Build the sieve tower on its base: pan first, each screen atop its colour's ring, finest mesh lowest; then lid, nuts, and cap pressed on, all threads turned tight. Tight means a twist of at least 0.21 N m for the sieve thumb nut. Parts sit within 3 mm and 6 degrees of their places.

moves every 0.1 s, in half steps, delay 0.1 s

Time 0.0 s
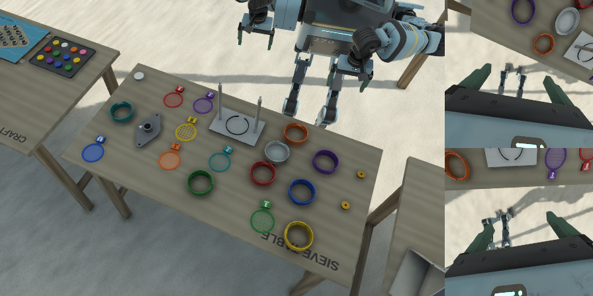C558 R533737517500600500403500525110e504691587 L613734460500600500403501524110e685697481

hold
R500494500e505488504 L498494501e495522486
R501478502e511468509 L500478503e487548472
R501464502498500501500e514452509 L501466502e477552472
R500462500e513448508 L502464499e477530482
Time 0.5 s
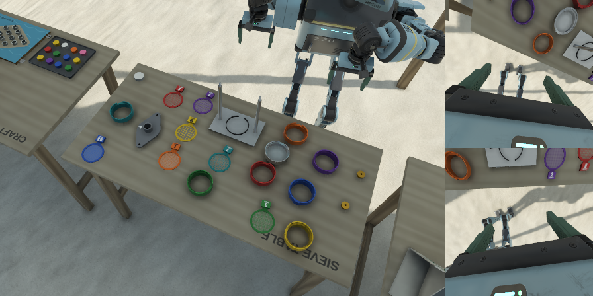C558 R533733517500600500403500525110e505688588 L613730461500600499403500524110e684702478

R499474498e510458503 L500476497e486502495
R499490498502500499500e506478498
hold
R500502500
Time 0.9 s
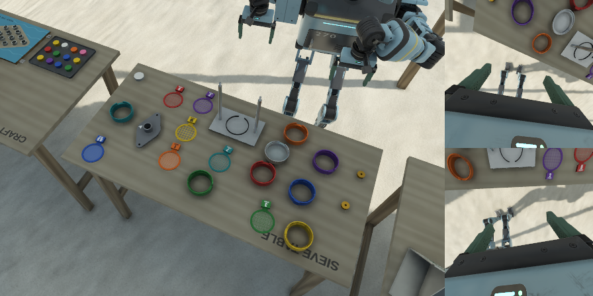C558 R533729517500600501403500525110e507679589 L613726461500600500403500524110e681705476

L500498500
hold
E502500
E518504
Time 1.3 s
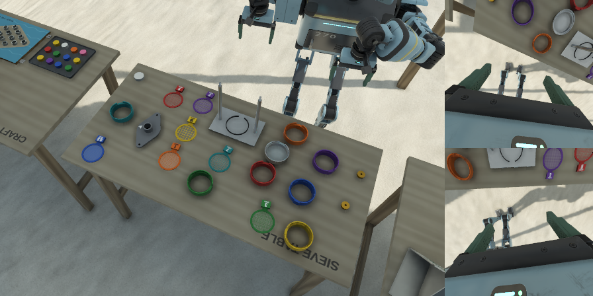C558 R533729517500600500403500525110e508679589 L613726460500600499403500524110e681705476

E546511
E571517
E581519
E567516
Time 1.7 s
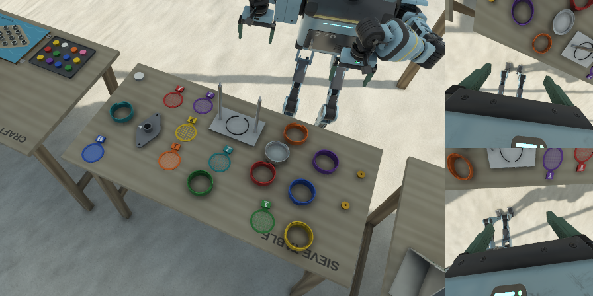C558 R533729517500600500403500525110e507679589 L613726460500600499403500524110e681705476

hold
hold
hold
hold
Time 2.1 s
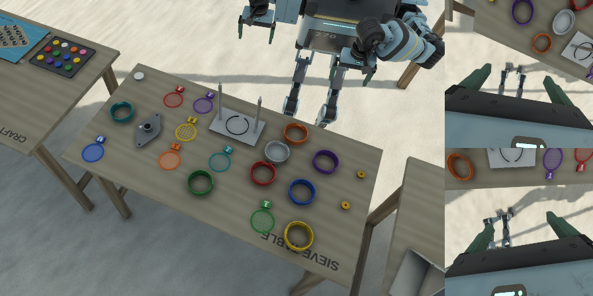C558 R533729517500600500403500525110e507679589 L613726460500600499403500524110e681705476

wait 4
R498498500
R494498501498502499500
R490498502498506499500
R486498503498508499500
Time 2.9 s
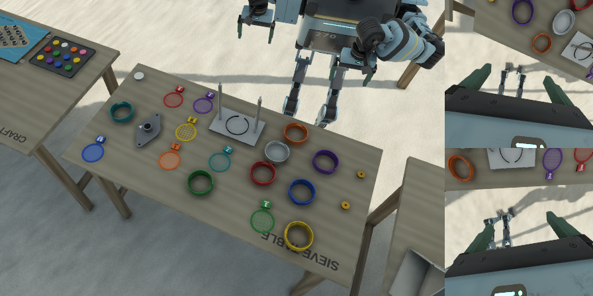C558 R532729517500600499403500526110e507680590 L613726460500600499403500524110e681705476

R482496502495510497500e496506517
R479496505493512496500e496510524
R477496506493514496500e494514524
R473498507492516494500e490520525
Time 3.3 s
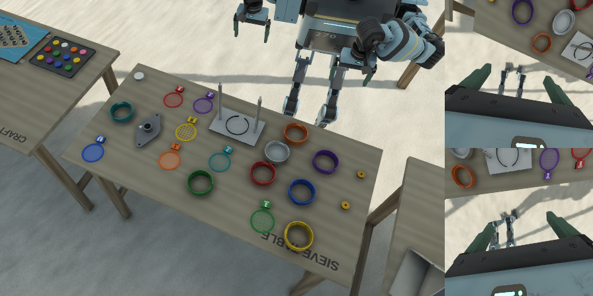C558 R528728518503600495406504534110e506681593 L613726460500600499403500524110e681705476

R469498508492516494500e488522528
R467500508492518492500e489526530
R467500508491520490500e489530530
R467502508489520490500e487534530
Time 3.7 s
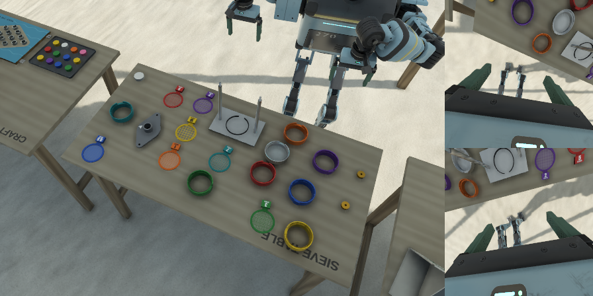C558 R521728519508599488412512546110e504687600 L613726460500600499403500524110e681705476

R467506508489520488500e487538530
R467510506490520486500e486542526
R468512504492520485500e484546520
R471514501490518486500e484548518
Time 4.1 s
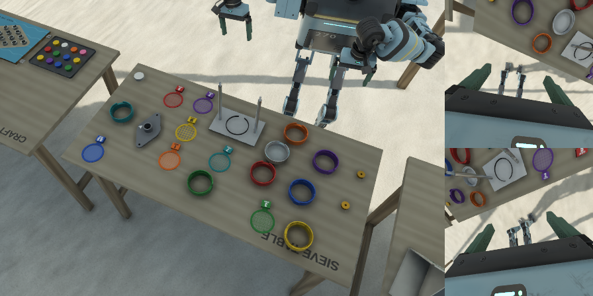C558 R515729521514597480420523556110e501695606 L613726461500600499403500524110e681705476

R475516498490518484500e485550514
R478518493491518482500e484554508
R481522488493516481500e484554500
R485522483494514483500e484552496
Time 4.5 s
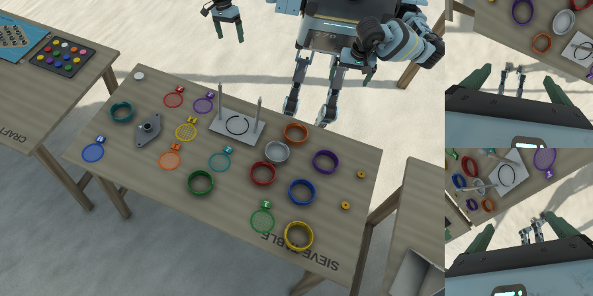C558 R509733520524592469434539565110e497707609 L613726461500600499403500524110e681705476

R493522479494512483500e484552487
R500522473494510483500e485550481
R504522466496508484500e485548473
R509520461496508484500e484548467
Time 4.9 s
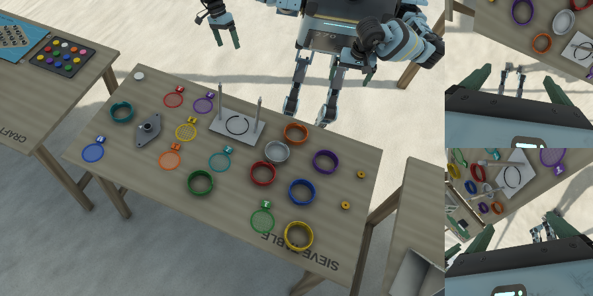C558 R508737515533587463446550568110e493718607 L613726461500600499403500524110e681705476

R514516457497506486500e488542462
R520510456497502488500e489532455
R525510452500502490500e490528451
R529506450500502492500e493518448 Le502496501
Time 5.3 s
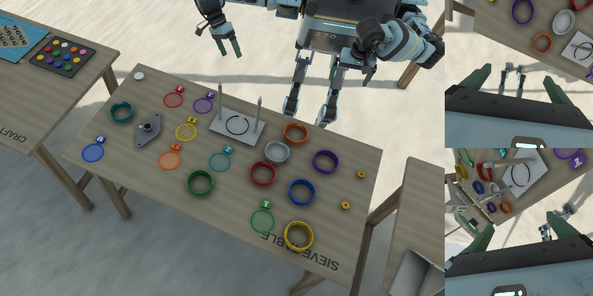C558 R511741505540582460454556569110e491727598 L613726461500600499403500524110e681705476

R533504449500500494500e495510446 Le502498501
R535500450501498498500e496504441
R534498452504498501500e498496441
R530500455506500507500e501488444
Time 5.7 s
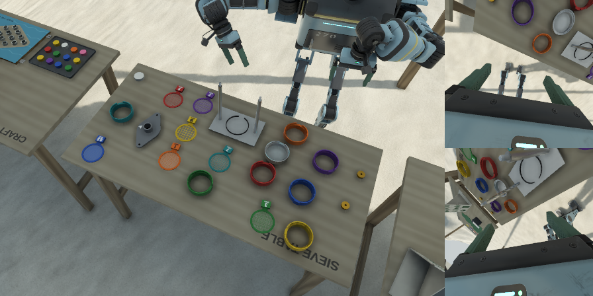C558 R518741494543581461456557569110e489730586 L613726460500600499403500524110e681704476

R527500458507502513500e503482446
R521502462508502516500e505476447 Le498508499
R513504468509504520500e506472451
R505502472510506524500e509468454 Le500504500
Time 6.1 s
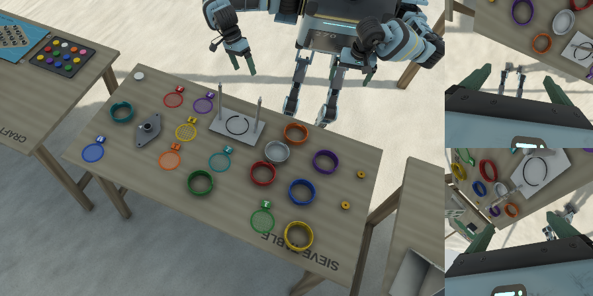C558 R524742485534588466451547573110e490726574 L613726460500600500403500524110e681705476

R498500476511508528500e512464458
R491500480512508530500e514460464
R485494483510510533500e515458468
R480490486508512533500e514462474
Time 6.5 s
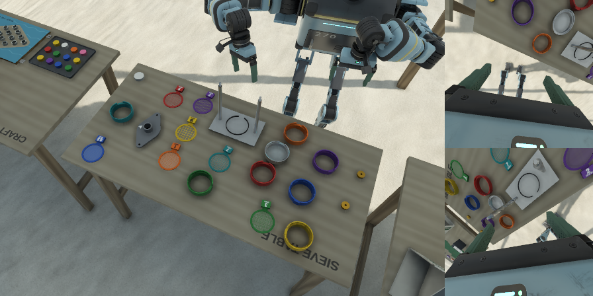C558 R523742480513595472447530579110e493719564 L613726460500600499403500524110e681705476

R479486489506512532500e515460478
R477482491506512532500e516462480
R476478494503514530500e516464482
R476476496503514528500e515466486
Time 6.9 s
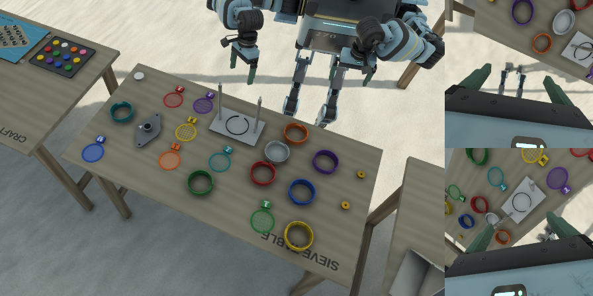C558 R518738478487596477450513585110e496710558 L613726460500600499403500524110e681705476

R477476498502512524500e514468490
R477476498499510523500e513470495
R480478501499510521500e511476495
R484478500500510516500e511480493
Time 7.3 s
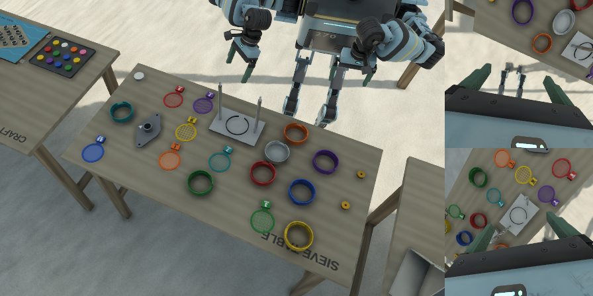C558 R512733477467592480456504590110e499703556 L613726460500600499403500524110e681705476

R488482501499508513500e509482496
R490488500500504510500e506488499
R494490501500502508500e504492499
Re502496500
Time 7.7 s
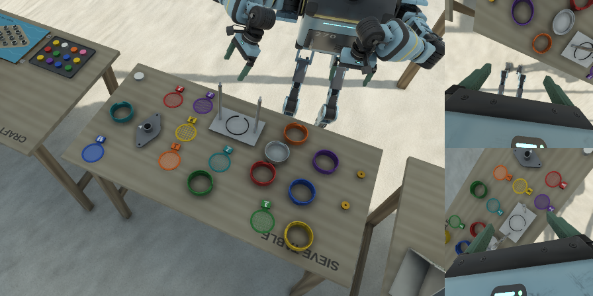C558 R510730477458589481460500592110e501699555 L613726460500600499403500524110e681705476

hold
hold
R510510498500500500460 L518502498500500500460e518494498
R524524496500500500460 L538504495500500500460e545488497
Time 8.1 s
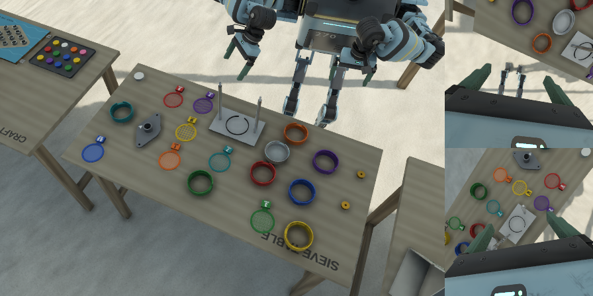C558 R510730477457588481461500592110e502699555 L613726460500600499403500524110e681705476

R540540494500500500460 L565506490500500500460e574478500
R553552491500500500460 L583508487500500500460e595468507
R564560490500500500460 L590510488500500500460e599462517
R570568491500500500461 L586512489500500500460e592468520
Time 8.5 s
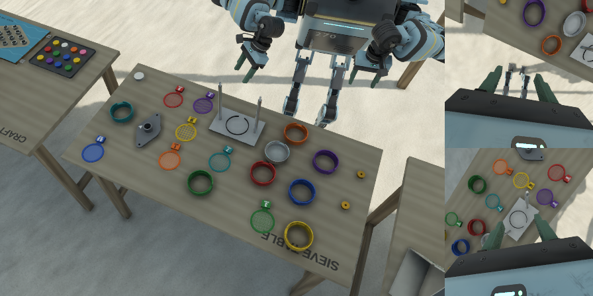C558 R519739476456588482461500592056e502700552 L628728458500600499403501524060e696700476

R571572488 L566512492502500500471e568486516
R569572487 L542510494
R563574480 L520506497
R559574473 L506502499
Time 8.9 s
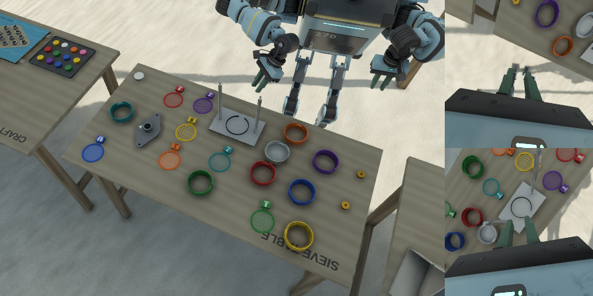C558 R535755473456588482461500592024e507703542 L641730456500600500403501524024e711697479

R550576463e537522441
R544576452e539524443
R535576444e540532445
R528574439e542538446
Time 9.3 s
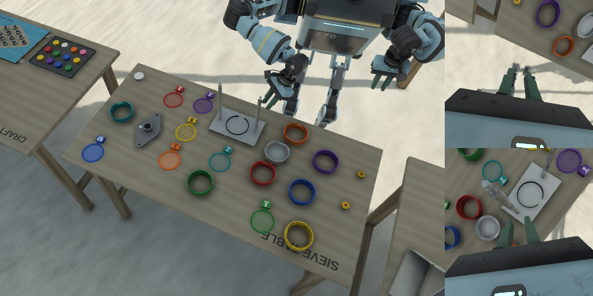C558 R545772464457588482461500592024e514708529 L641730456501600500403501524024e712697479

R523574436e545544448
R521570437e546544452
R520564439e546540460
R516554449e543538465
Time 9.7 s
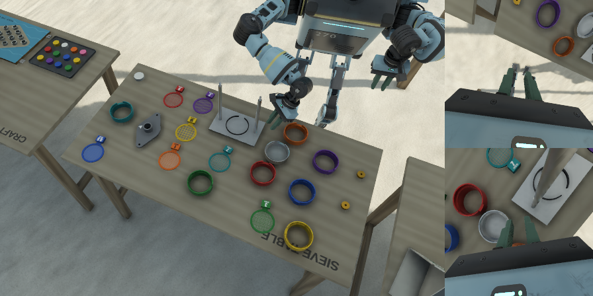C558 R551788451457588482461499592024e525717518 L641730456501600500403501524024e712697479

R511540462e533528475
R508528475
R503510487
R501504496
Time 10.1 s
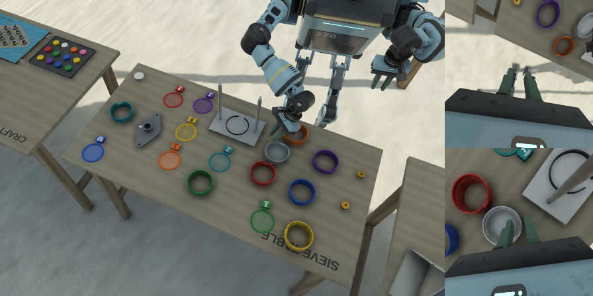C558 R553796443457588482461500592024e532723512 L641730456501600500403501524024e712697479

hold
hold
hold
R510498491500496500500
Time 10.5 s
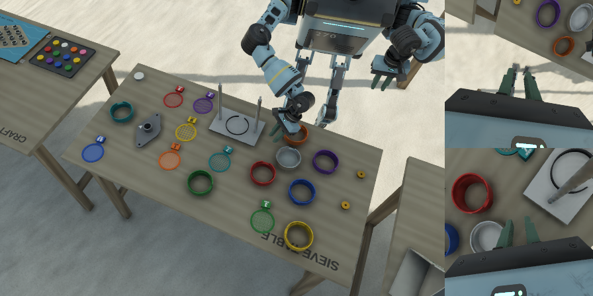C558 R553796443457588482461500592024e533724512 L641730456501600500403501524024e712697479

R520498483500492500500
R533498475500486500500
R538500470500482500500
R534502473500484500500
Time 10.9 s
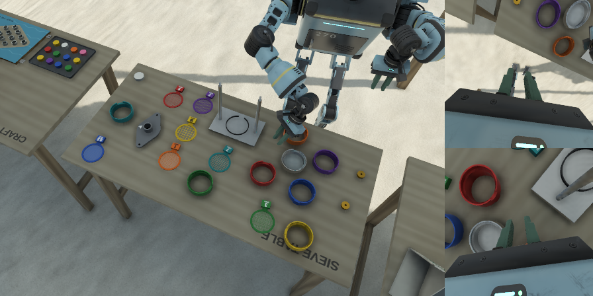C558 R559795439458588478454500589024e536724510 L641730456501600500403501524024e712697479

R526502479500490500500
R512500489
R503500497500498500500
hold
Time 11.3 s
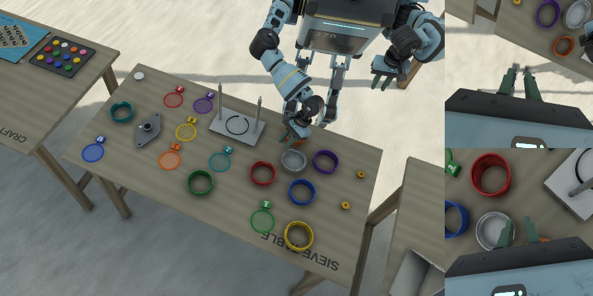C558 R563796435460588476448500585024e541726507 L641730456501600500403501524024e712697479

hold
R508508492500498498500
R517516484500494498500
R520520483500492500500
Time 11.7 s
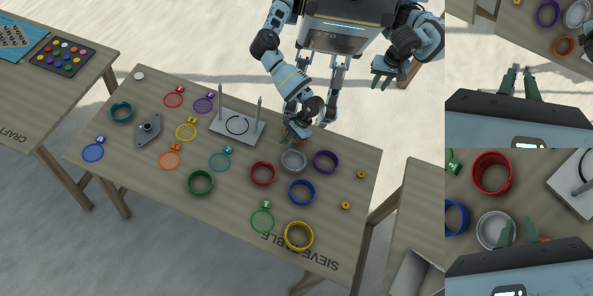C558 R564797434461589475447500585024e541726507 L641730456501600500403501524024e712697479

R521520484500492500500
R512526491e514510497
R503534497e511514495
R500530500e504514499
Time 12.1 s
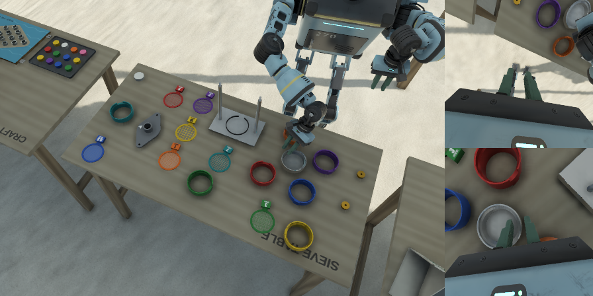C558 R568802431462589473443500582024e545730505 L641730456501600500403501524024e712697479

R500524500
R500514500
R500508500
hold
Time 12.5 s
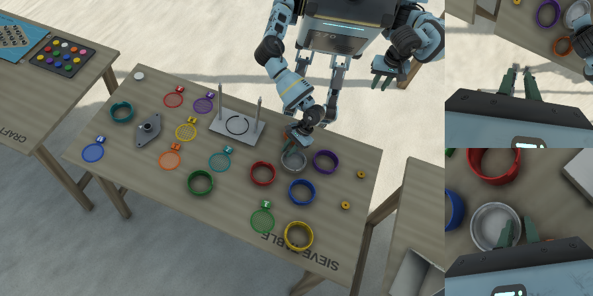C558 R568807431462589473443500582024e546732505 L641730456501600500403501524024e711697479

R500502500
hold
hold
R500500500500500500476
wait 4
